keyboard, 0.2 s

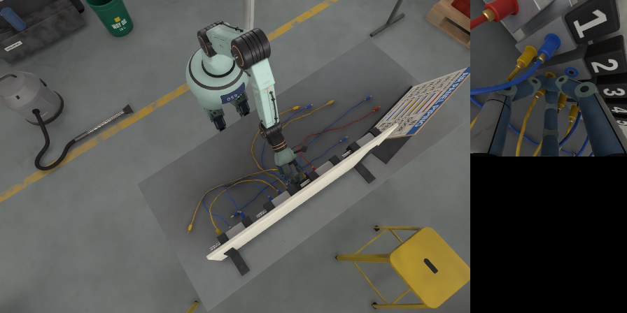R 162 1151 333, 41 51 -76, -65 -42 -64, 0, tips 0 -10 146, 3 1 143, -6 9 146. Base. Camera 2083, -8 93 36, 100 8 0

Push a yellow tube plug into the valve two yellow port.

> a1 f2 w1 k2 q1 l1 x1 thumb 0 -8 3 index 6 3 3 middle -9 10 6
